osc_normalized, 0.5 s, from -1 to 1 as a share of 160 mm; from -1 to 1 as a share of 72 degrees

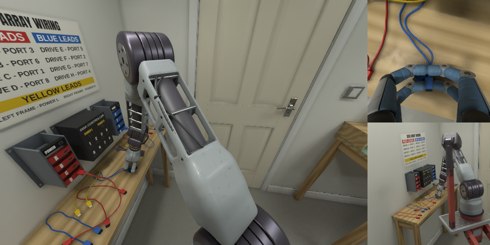R 843 38 830, 19 28 -94, 83 -56 0, 0, tips 19 -8 125, 18 4 124, -18 14 130, -18 -14 129. Base. Camera 276 132 1414, 65 -56 -51, -65 -76 0

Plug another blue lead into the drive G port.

[0.040, -0.198, 0.040, -0.057, 0.039, 0.000, 0.86, -0.003, -0.109, 0.086, 0.000, 0.174, 0.135, 0.000, 0.172, 0.153, 0.000, -0.168, 0.148, 0.000, 0.000, 0.000]
